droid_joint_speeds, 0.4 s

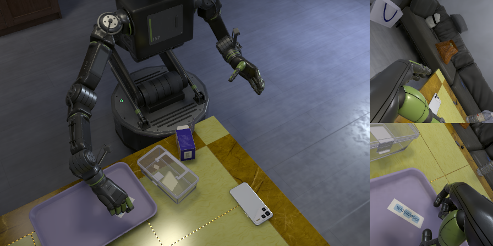R joints 60 46 -32 41 75 -68 -51, 612 -492 498, 3 -7 -100, 88 48 -1, 28, tips 16 16 108, 16 75 108, 6 44 74, -10 40 66, -22 39 60. L joints 16 22 -25 136 -9 -66 129, 500 112 685, 72 -69 -3, -68 -71 19, 96, tips 15 12 123, 21 -106 124, 4 -106 125, -13 -107 122, -28 -104 102. Torso joints 23. Camera 1262 -627 1657, -56 34 -76, 53 85 0

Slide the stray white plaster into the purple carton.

[-0.02, -0.08, 0.04, -0.21, 0.06, 0.02, -0.14, 0.78, 0.002, 0.006, -0.001, 0.004, -0.019, -0.003, 0.000, 0.001, -0.007, 0.000, 0.000, -0.007, 0.000, -0.001, -0.004, 0.00, 0.00, 0.00, 0.00, 0.00, 0.00, 0.00, 0.00, 0.000, 0.000, 0.000, 0.000, 0.000, 0.000, 0.000, 0.000, 0.000, 0.000, 0.000, 0.000, 0.000, 0.000, 0.000, 0.000]
